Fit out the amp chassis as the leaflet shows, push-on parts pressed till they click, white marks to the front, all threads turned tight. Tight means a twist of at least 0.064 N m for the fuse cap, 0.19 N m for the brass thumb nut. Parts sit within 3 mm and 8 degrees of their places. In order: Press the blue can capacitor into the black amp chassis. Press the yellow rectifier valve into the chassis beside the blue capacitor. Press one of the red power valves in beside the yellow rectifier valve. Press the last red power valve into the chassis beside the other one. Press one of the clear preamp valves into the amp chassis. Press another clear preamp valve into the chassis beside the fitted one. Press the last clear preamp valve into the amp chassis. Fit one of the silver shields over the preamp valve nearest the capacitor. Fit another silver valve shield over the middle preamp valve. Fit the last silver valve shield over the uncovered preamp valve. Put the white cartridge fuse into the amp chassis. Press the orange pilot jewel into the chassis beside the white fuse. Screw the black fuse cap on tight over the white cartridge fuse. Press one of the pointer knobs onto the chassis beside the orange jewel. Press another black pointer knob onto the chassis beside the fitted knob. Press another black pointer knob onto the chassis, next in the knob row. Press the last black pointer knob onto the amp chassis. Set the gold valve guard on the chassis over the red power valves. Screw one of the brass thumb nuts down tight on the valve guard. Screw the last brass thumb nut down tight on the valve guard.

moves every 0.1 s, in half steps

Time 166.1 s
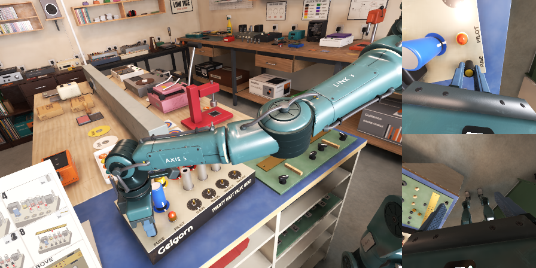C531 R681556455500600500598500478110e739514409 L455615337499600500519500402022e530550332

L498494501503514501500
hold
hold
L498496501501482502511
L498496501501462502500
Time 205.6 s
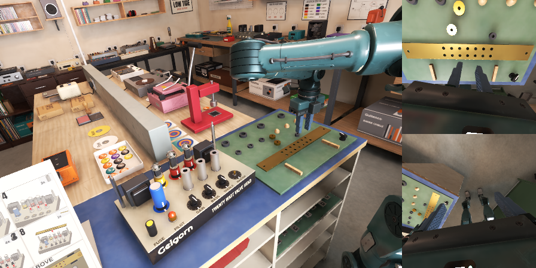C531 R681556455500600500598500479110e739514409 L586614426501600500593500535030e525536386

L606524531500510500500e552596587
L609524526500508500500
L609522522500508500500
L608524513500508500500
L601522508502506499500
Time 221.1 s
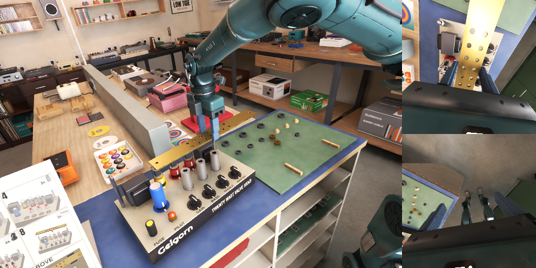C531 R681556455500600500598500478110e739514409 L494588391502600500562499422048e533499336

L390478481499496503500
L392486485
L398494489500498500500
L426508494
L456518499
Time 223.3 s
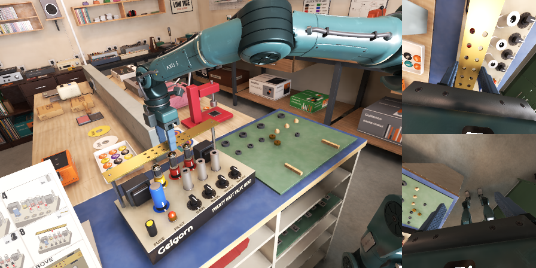C531 R681556455500600500598500478110e739514409 L465592388500600499564499423048e525513348

L499506498
L500506500
L500506500
hold
hold
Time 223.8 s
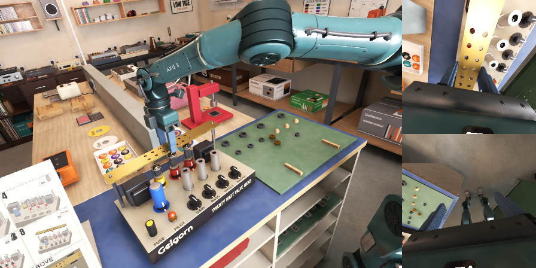C531 R681556455500600500598500478110e739514409 L465593388500600499564499423048e524514348

hold
L500500500500500500510
L500498500500500500508
hold
hold
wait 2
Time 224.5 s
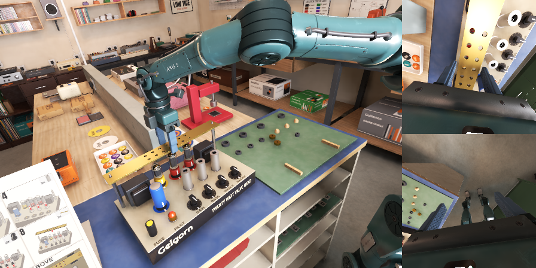C531 R681556455500600500598500478110e739514409 L465593388500600499564499423056e524514348

hold
L501480502
L506460508500498500500
L525458535500486500500
L547470565500474500500
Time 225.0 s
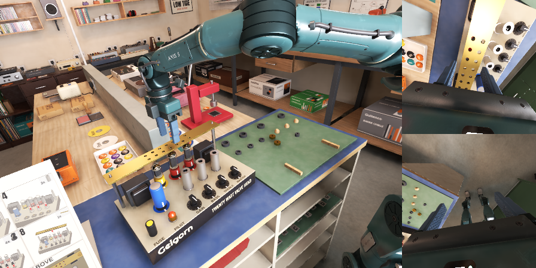C531 R681556455500600500598500478110e739514409 L469586393500600499569500428056e525511348

L566484579500462500500e506466519
L574492577500454500482e506468519
L580496571500448500500
L584500565502442499500
L588502559502438499500
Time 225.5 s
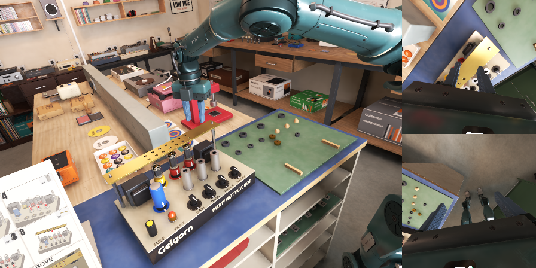C531 R681556455500600500598500478110e739514409 L489584412500600499594500466038e527503352

L590502553502436499500
L590504549501434497500
L590506544501432497500
L588508539502434499500
L588510535500432500500
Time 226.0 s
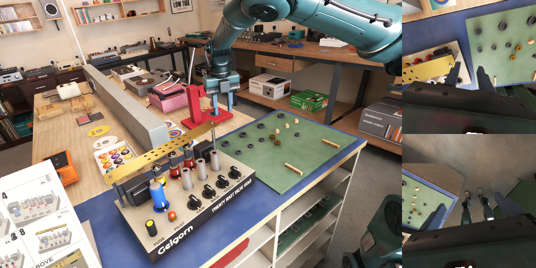C531 R681556455500600500598500478110e739514409 L513586424500600500597500524038e529498357

L589512530500432500500
L590516527502434499500
L591520525502434499500
L592526522501432497500
L591532520502434499500
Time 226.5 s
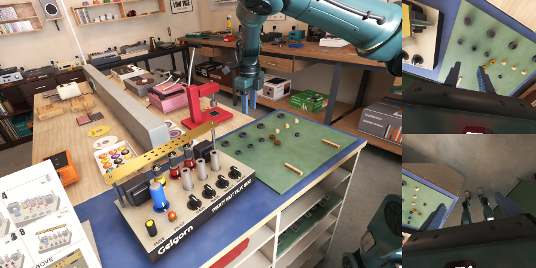C531 R681556455500600500598500478110e739514409 L537591430500600500566500576038e529496365

L592540518502434499500
L589552515502436499500
L585564512502438499500
L574576510502442499500
L560586508502446499500
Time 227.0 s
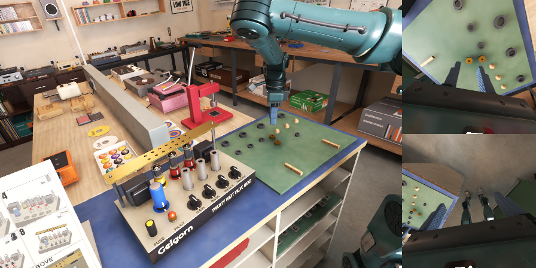C531 R681556455500600500598500478110e739514409 L559607433500600500517500599038e526508378

L541592504499454498500
L527592502500462500500
L513574501502478499500
L504552500502492499500
L500526500
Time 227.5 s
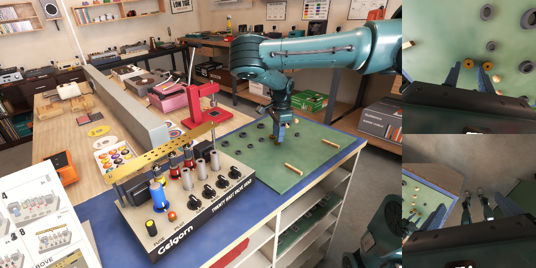C531 R681556455500600500598500479110e739514409 L564626434500600500494500600038e524531383

hold
L500500500
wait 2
L499510498499500498500
L497520499
L497526499497500499500
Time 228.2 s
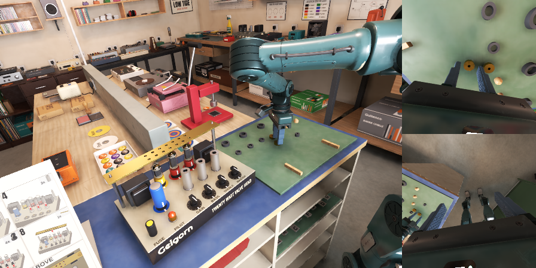C531 R681556455500600500598500478110e739514409 L564628433501600500494500600038e524533383

L499526498
L500518500
hold
L500500500
L502500499500500500476
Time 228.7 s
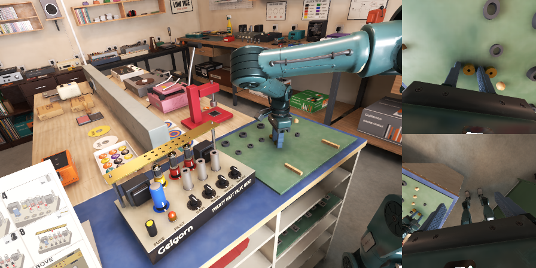C531 R681556455500600500598500478110e739514409 L563632433501600499494501600038e525537383

hold
L500500500
hold
hold
hold
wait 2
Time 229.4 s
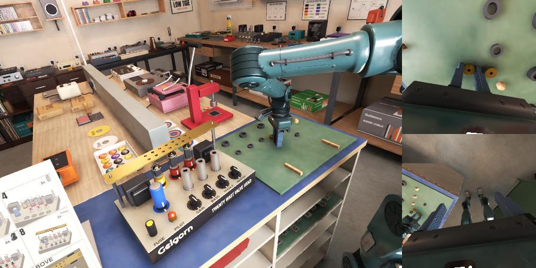C531 R681556455500600500598500478110e739514409 L564632433501600499494501600023e525537383

L497482499
L488462496500496500500
L464444491502484499500
L442436485500472500500
L427432481500460500500
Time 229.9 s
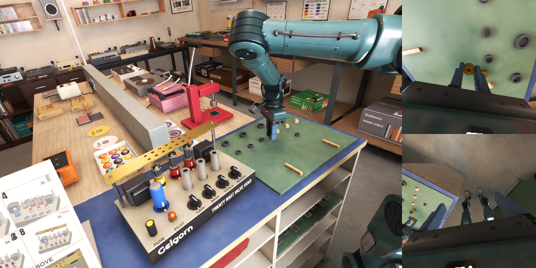C531 R681556455500600500598500478110e739514409 L555620431501600499480501598023e525519382

L423432482500452500500
L420432479500444500500
L420434479500442500500
L418434480500438500500
L420436479500438500500
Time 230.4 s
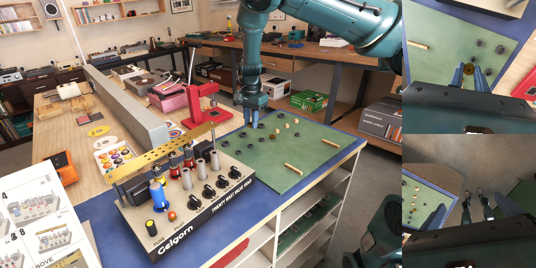C531 R681556455500600500598500478110e739514409 L533603426501600500433501574023e531495374

L420438479498438501500
L419438478498440501500
L417438478498442501500
L417438478500448500500
L418444480500456500500
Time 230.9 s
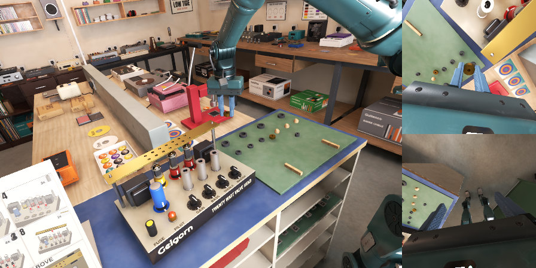C531 R681556455500600500598500478110e739514409 L511586420501600500405501531023e534487365

L422454481500464500500
L439476484498478501500
L459496491499490503500
L481504495
hold
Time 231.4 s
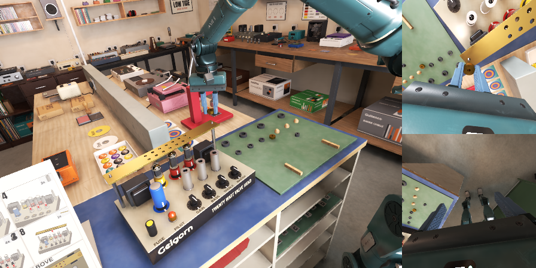C531 R681556455500600500598500478110e739514409 L500582418500600499402500517023e534488363

L500500500500500500500
hold
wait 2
L502512495
L502522490499500498500
L501526493
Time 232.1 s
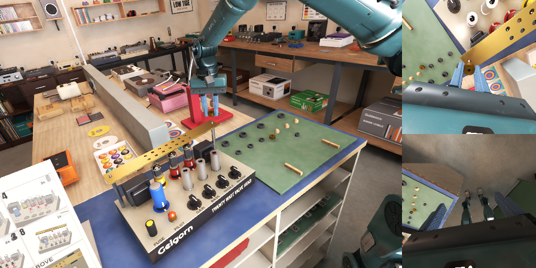C531 R681556455500600500598500478110e739514409 L500585416501600499402501517023e533489363

L499524498
L498520501
L500514500
L500510500
L500508500
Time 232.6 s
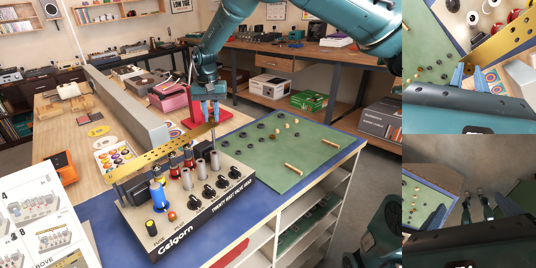C531 R681556455500600500598500478110e739514409 L500589416501600499402501517023e532491364

L500508500
L500506500
hold
hold
hold
L500504500500524500500
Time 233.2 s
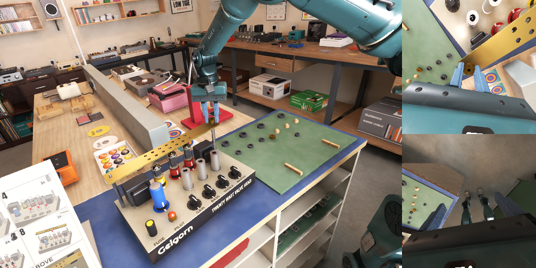C531 R681556455500600500598500478110e739514409 L500590416501600499402501519023e532491365

L500504500500552500500
L499504498500580500500
L499504498500598500500
L499504498500608500500
L499504498500610500500
